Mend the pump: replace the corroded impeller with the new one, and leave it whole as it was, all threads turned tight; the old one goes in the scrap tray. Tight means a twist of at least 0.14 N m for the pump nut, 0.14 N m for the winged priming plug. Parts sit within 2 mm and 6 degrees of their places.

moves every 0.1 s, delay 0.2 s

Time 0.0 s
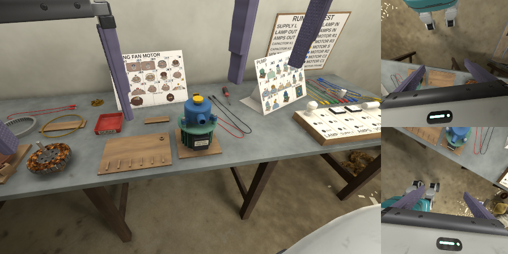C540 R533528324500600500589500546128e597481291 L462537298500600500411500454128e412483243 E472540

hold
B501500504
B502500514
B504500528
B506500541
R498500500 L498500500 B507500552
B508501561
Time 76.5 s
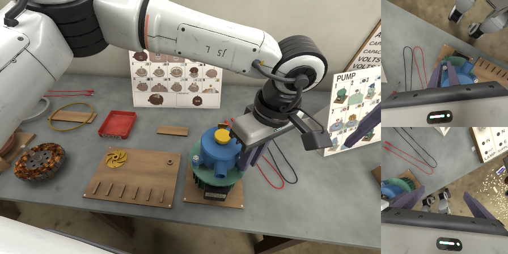C547 R588565290500600500570500429128e631522233 L536595308500600500403500474018e462515318 E515548

L498500500500519500500
hold
L500501500500500501500
hold
L500501500500500500500
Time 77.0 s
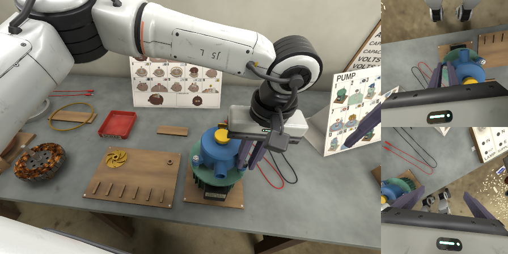C547 R588565290500600500570500429128e631522233 L535595308500600500401500512012e461517318 E515548

L501500500500488500500
L503500500500465500500e504493497
L504500501500450500500
L504500502500446499500
L504500503500446499500
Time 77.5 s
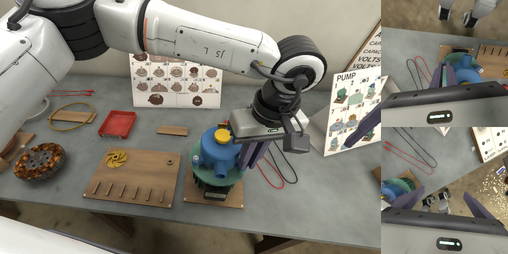C547 R588565290500600500570500429128e631522233 L536595308500600500405500467012e462515317 E515548

L504500503500446500500
L503500504500446500500e503490496
L502500504500446499500e502488496
L501500505501446499500
L501500505501446500500
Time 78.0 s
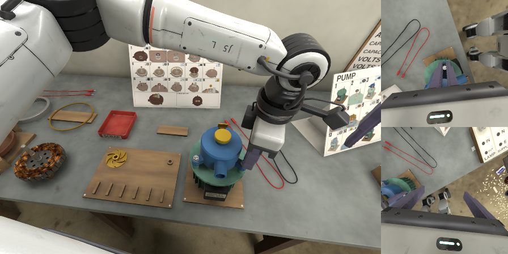C547 R588565290500600500570500429128e631522233 L537595310500600500481500402012e464511316 E515548

L500500504501458500510
L501500502501480500506
hold
hold
L499500500500511500500
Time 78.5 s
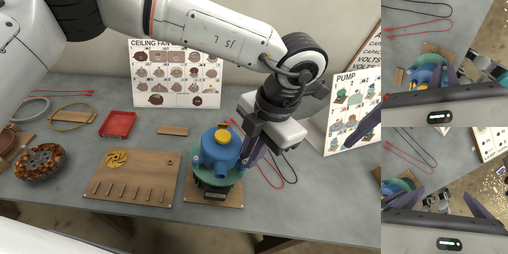C547 R588565290500600500570500429128e631522233 L537595311500600500539500408018e465508314 E515548

L500500498500529500500
L500500497500542500500
L500501496500545500500
L500500496500545500500e498505502
L498500497500545500500e498505502
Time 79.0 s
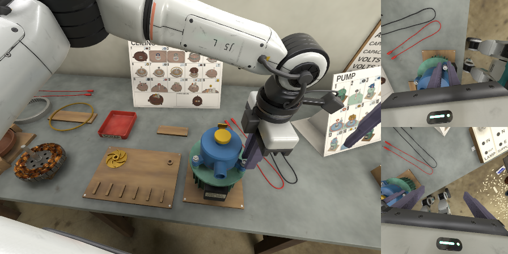C547 R588565290500600500570500429128e631522233 L537595310500600500476500403018e464511316 E515548

L499500498500535500482
L499501499500516500500
L500500500
L500500500500500500500
hold
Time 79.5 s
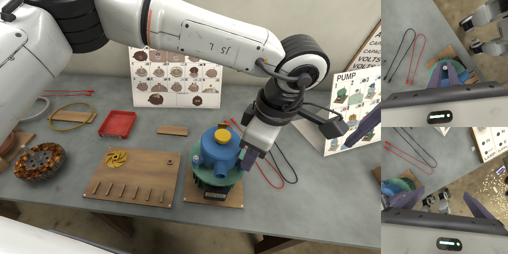C547 R588565290500600500570500429128e631522233 L537595309500600500440500420012e463513316 E515548

hold
L501500501500489500500
L502500502500471500500
L502500503500459500500
L501500504500455500500
L501500504500455500500e502490496
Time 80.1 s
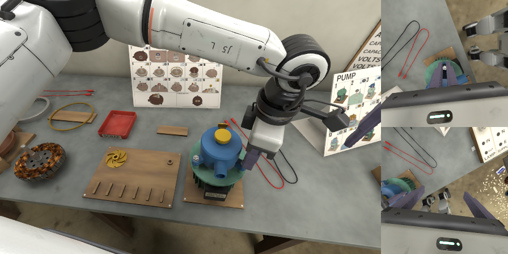C547 R588565290500600500570500429128e631522233 L537595310500600500474500404012e464511316 E515548

L500500504500455500500
L500500503500465500500
L500500502500484500500
hold
hold
